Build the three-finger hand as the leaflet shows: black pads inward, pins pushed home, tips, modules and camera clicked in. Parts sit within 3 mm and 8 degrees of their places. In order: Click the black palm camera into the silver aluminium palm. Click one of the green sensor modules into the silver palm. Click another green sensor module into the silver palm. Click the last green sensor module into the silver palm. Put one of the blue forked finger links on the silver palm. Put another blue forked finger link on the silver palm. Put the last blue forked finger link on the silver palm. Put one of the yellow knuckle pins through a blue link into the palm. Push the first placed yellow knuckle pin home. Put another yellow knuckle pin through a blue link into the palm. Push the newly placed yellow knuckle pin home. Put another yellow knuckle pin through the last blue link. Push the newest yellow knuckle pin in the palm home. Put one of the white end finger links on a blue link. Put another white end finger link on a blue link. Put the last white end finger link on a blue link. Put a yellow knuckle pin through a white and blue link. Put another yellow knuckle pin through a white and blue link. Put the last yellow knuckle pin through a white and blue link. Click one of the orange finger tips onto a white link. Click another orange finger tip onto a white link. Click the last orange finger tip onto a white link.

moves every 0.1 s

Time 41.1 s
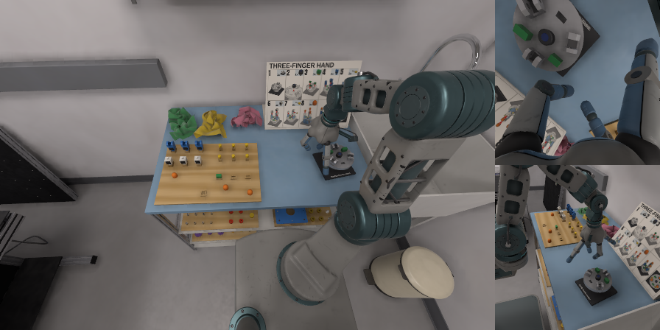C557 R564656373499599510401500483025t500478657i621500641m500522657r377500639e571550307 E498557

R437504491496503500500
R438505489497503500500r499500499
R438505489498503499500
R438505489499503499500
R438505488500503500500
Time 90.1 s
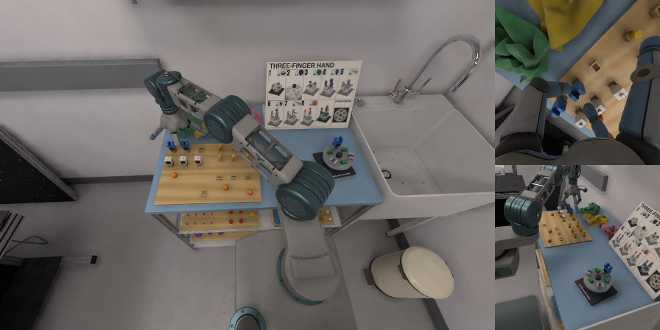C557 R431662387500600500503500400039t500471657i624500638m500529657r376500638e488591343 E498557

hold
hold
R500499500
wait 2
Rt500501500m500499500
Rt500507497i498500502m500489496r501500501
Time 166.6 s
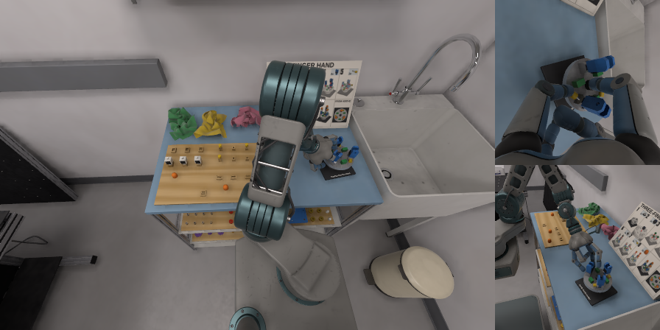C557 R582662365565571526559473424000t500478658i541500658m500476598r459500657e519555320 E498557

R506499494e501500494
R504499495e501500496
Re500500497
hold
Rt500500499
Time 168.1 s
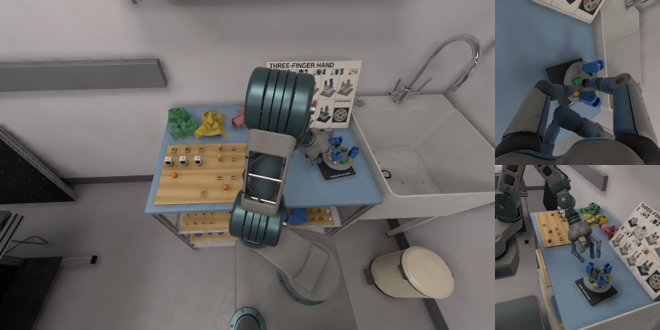C557 R575652366565571526560473424000t500478657i541500657m500476598r459500657e512552310 E498557

R497495500
R499499500
hold
hold
R490500501t500495500i532500503m500513531r468500504
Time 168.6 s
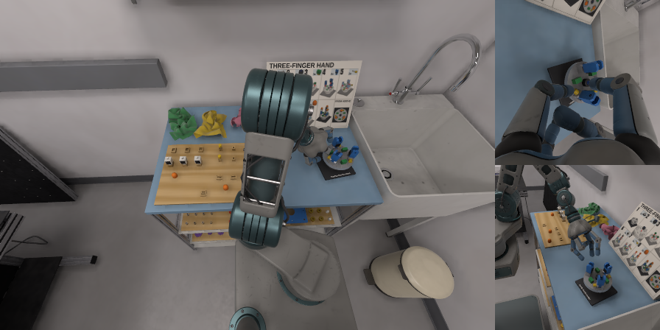C557 R574651366565571526559473424000t500478658i541500657m500476598r459500657e511552309 E498557

R478501501500499501500i582500482m500549558r419500482
R462502501499497504500i573500485r427500485
R451502502498496507500i547500483m500536530r453500484
R444502502496494510500i514500491m500520511r482500489
R440502503495492511500i511500491m500509504r489500491
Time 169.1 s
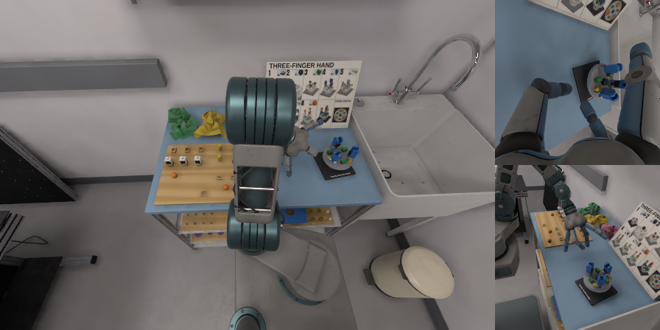C557 R553652367557578527566476429029t500473658i615500645m500521654r385500645e504551303 E498557

R439502503493491512500
R438502503491490512500
R438502503490490512500
R438502503490489512500
R438502503490488512500
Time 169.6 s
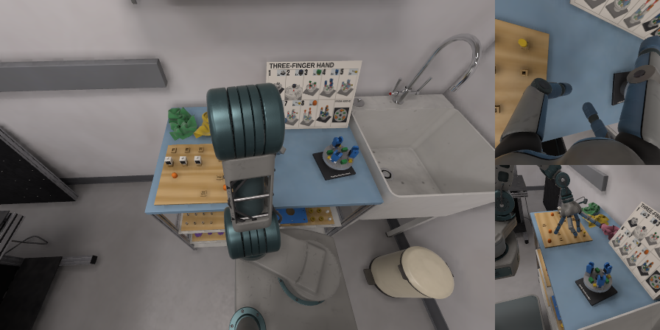C557 R520654368535591523582482445035t500473658i624500638m500527657r376500638e499550298 E498557

R438503503490487512500
R438503503491485512500
R438504502492484511500
R438504502492483510500
R438505502492482510500
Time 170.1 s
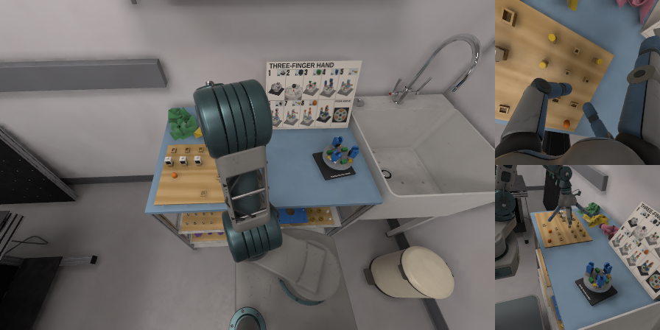C557 R487656369513598514595491471035t500473658i624500638m500527657r376500638e494552302 E498557

R438506503491482509500
R439508503491482507500
R443509502493484505500
R448509502495488503500
R459509501496493502500
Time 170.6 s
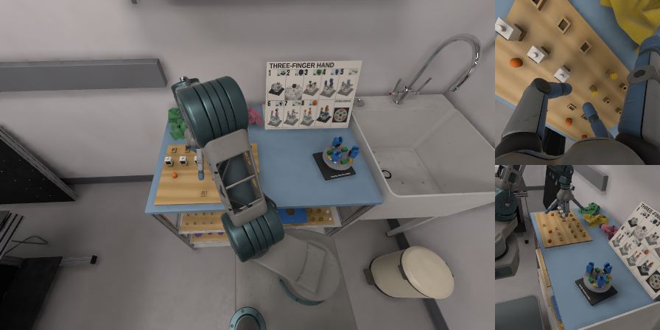C557 R456660369501600502600498500035t500473658i624500638m500527657r376500638e485558313 E498557

R469509501
R483510501
R492510500500499501500
R498507501
hold
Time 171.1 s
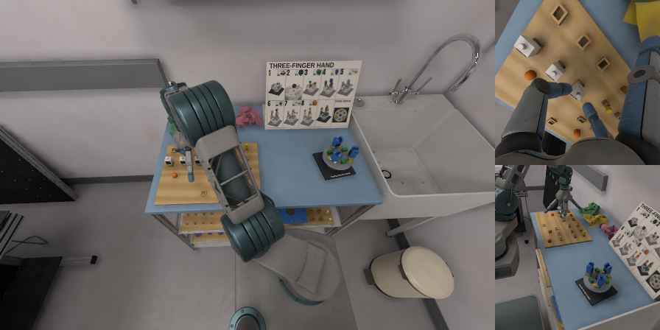C557 R447664369501600499600499504035t500473658i624500638m500527657r376500638e480563317 E498557

hold
hold
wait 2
R501499500
hold
hold
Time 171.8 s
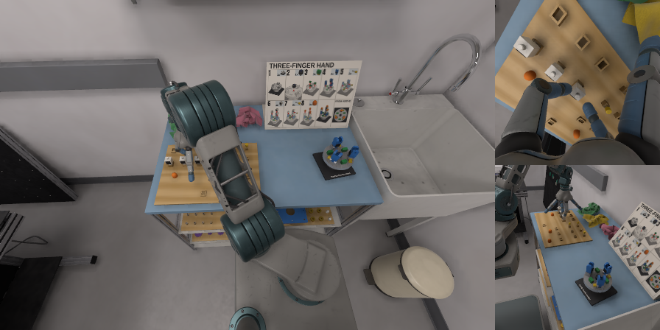C557 R447664369500600500600500504035t500473658i624500638m500527657r376500638e480563317 E498557

hold
R500507500501500500500e496504498
R500514500
R500516499
R501513500
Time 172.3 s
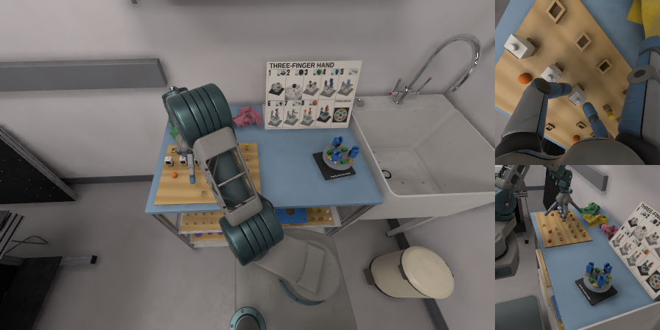C557 R447669369500600500600500504035t500473658i624500638m500527657r376500638e479565317 E498557

R501508499
hold
hold
hold
Rt500505500m500496500
hold
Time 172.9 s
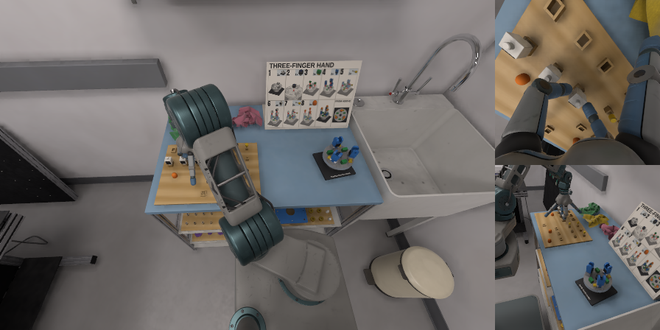C557 R447671369500600501600500504031t500475658i624500638m500526657r376500638e478565318 E498557

Rt500505500m500496500
Rt500504500m500496500
Rt500501500m500499500
Rt500508496i499500501m500489495r501500501
Rt500516491i496500504m500476487r504500504
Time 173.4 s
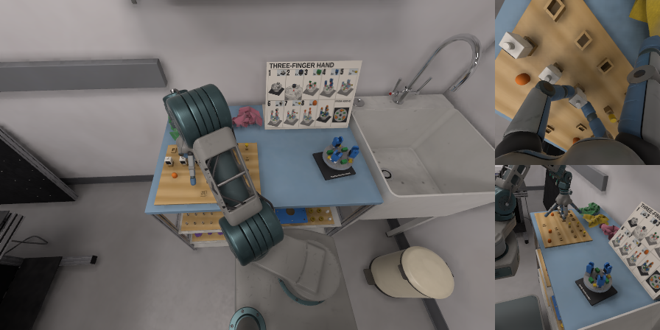C557 R447671369500600500600500504022t500480657i624500638m500521657r376500638e478565318 E498557

Rt500521488i493500506m500469481r507500506
Ri493500506r507500506
Rt500520489i493500506m500468480r507500506
R500498500i493500505m500468479r507500505
R500491500i493500505r507500505
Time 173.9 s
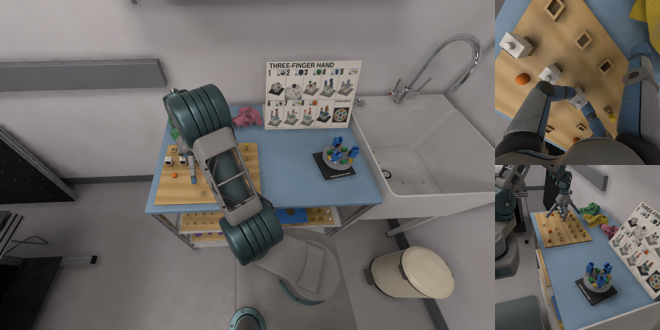C557 R447670369500600500600500504020t500482656i614500647m500520656r386500647e478565318 E498557

R501482501i494500504r506500504
R509477502i493500505r507500505
R521476503i493500504r507500504
R537477505501499500500
R549479507i499500500r501500501
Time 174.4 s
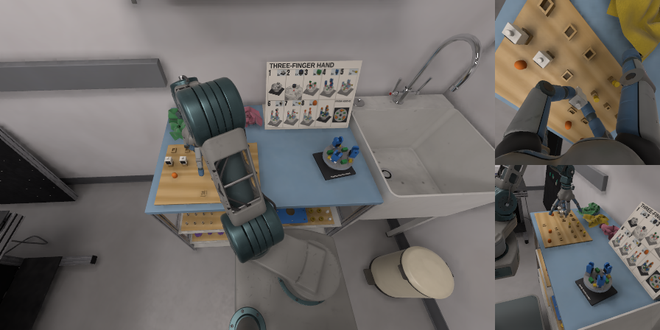C557 R458659371500600502600500505020t500482656i604500653m500520656r396500653e485559314 E498557

R556481508501499499500i497500501r503500502
R559484508501499497500i495500502r503500502
R559485508501499496500i494500503r500500499
R559485507501499496500i495500503r498500499
R560486507500499496500r499500499
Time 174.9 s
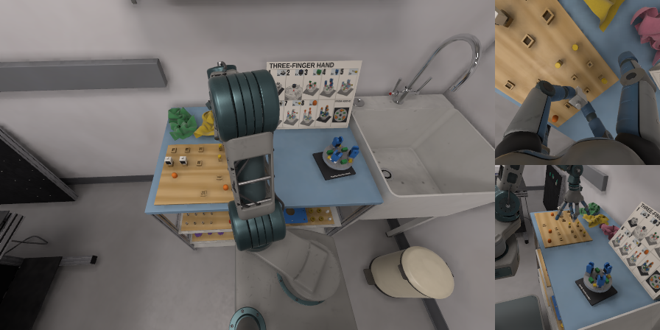C557 R489650375504600504600495507020t500482656i599500655m500520656r395500653e498552309 E498557

R560487507500500496500i498500501r503500501
R560488507500500496500r501500500
R560488506500499495500r502500501
R560488505500498495500r504500502
R560488505500498496500
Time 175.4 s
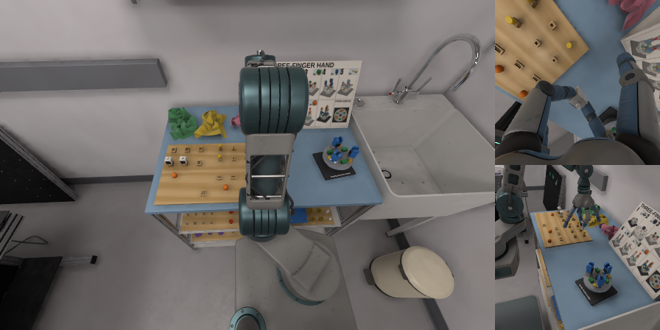C557 R521644378511599505599488509020t500482656i597500656m500520656r399500654e509550309 E498557

R560488505500497497500
R560489505500497497500e516500506
R561490504500497496500
R560491503500496496500
R561491503500496497500
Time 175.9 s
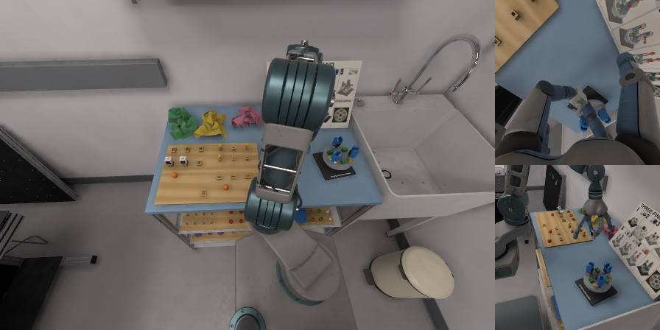C557 R552638380516599506597483516020t500482656i597500656m500520656r401500655e519550312 E498557

R561492503500497497500
R560493502500497497500
R559494501499498497500
R554496500499499497500
R546499500499499498500
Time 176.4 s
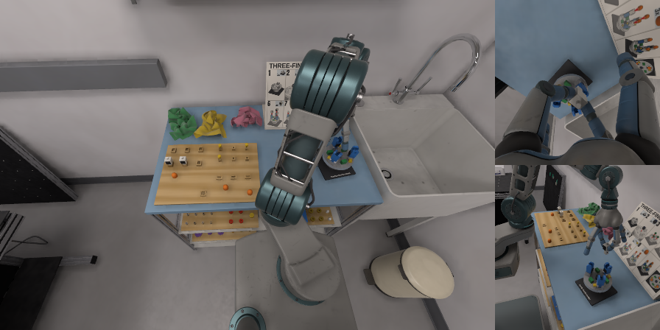C557 R583635381520598505596480520020t500482656i597500656m500520656r401500655e532551319 E498557

R535502499
R525505499
R513509500
R505512500
R501509500
